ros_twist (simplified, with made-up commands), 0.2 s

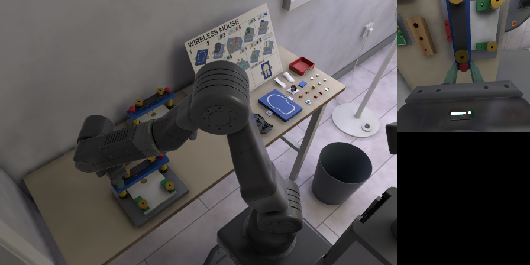R 429 299 117, 1 0 -100, -100 -1 -1, 31. Base. Camera -125 396 945, 51 -38 -77, -62 -79 -2

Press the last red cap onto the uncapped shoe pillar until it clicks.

twist: {linear: {x: 0.001, y: 0.002, z: 0.012}, angular: {x: 0.00, y: 0.00, z: 0.00}}
gripper: {position: 0.036}
cmd_vel: {linear: {x: 0.000, y: 0.000}, angular: {z: 0.00}}
